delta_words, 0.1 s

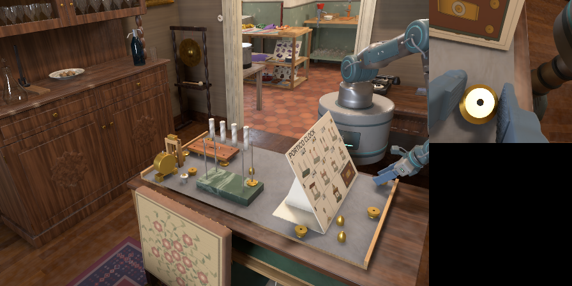R 624 743 1099, -41 75 52, 72 -8 69, 40. Base. Camera 796, -3 45 89, 100 6 0

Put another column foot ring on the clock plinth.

R left 17 up 48 away 3 tipaway 1 cw 6 tipleft 1 close 10 B500500500
